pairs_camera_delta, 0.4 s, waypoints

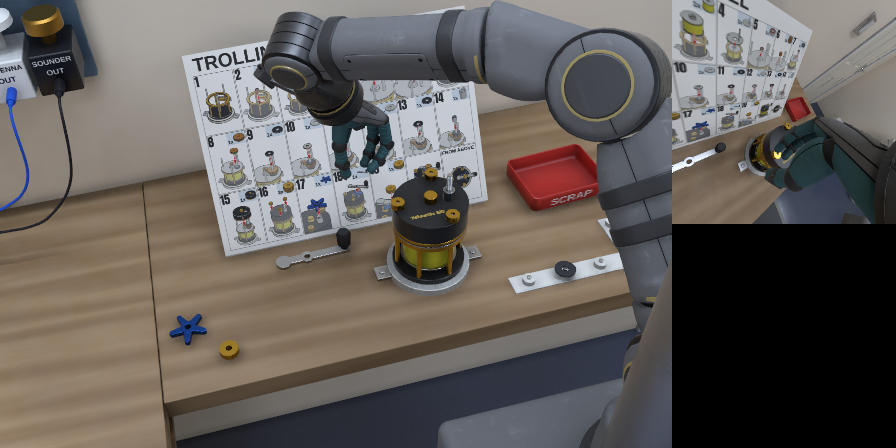R 27 -73 959, -6 79 61, 80 -33 50, 22, tips 13 22 105, 20 57 105, 5 57 105. Base. Camera 1658, -6 -71 -70

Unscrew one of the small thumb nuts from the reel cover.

position x=+51 y=-12 z=+2 rotation rx=+6.9 ry=+30.3 rz=+18.2 grip=-1 thumb thumb_x=+0 thumb_y=+0 thumb_z=+0 middle middle_x=+0 middle_y=+0 middle_z=+0 | base forward=+0 left=+0 turn_left=+0.0
